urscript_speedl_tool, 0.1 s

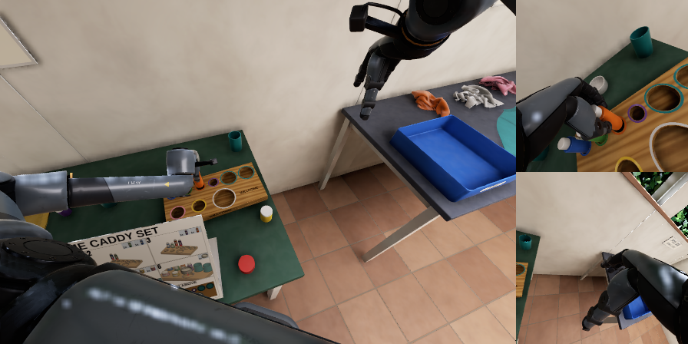R 220 234 382, 0 100 0, 28 0 96, 96, tips 17 -13 122, 29 106 123, 6 107 125, -18 107 121. L -237 625 475, 0 100 -1, 37 -1 -93, 25, tips 16 -26 123, 25 -67 124, 6 -67 124, -14 -42 57. Base. Head 16 52. Camera 731, 0 79 62, 100 0 0

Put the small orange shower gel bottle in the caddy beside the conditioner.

speedl(in_tool([0.000, 0.000, 0.000, 0.00, 0.00, 0.00]), a=5) # right
rq_move(0) # right
set_thumb([0.000, 0.000, 0.000]) # right
set_index([0.000, 0.000, 0.000]) # right
set_middle([0.000, 0.000, 0.000]) # right
set_ring([0.000, 0.000, 0.000]) # right
speedl(in_tool([0.000, 0.000, 0.000, 0.00, 0.00, 0.00]), a=5) # left
rq_move(228) # left
set_thumb([0.000, 0.000, 0.000]) # left
set_index([0.000, 0.000, 0.000]) # left
set_middle([0.000, 0.000, 0.000]) # left
set_ring([0.000, 0.000, 0.000]) # left
set_base([0.000, 0.000, 0.00])
set_head([0.00, 0.00])
